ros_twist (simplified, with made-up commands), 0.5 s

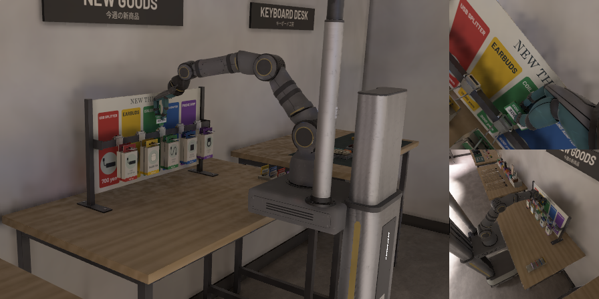R 656 61 286, 7 -2 -100, 100 6 7, 1, tips 13 33 105, 18 47 105, 4 45 105. Base. Camera -687 1516 622, 57 -79 -22, -81 -59 3

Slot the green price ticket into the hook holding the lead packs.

twist: {linear: {x: -0.002, y: -0.001, z: 0.000}, angular: {x: 0.00, y: 0.00, z: 0.00}}
gripper: {position: 0.000}
thumb: {thumb_x: 0.000, thumb_y: 0.000, thumb_z: 0.000}
index: {index_x: 0.000, index_y: 0.000, index_z: 0.000}
middle: {middle_x: 0.000, middle_y: 0.000, middle_z: 0.000}
cmd_vel: {linear: {x: 0.000, y: 0.000}, angular: {z: 0.000}}
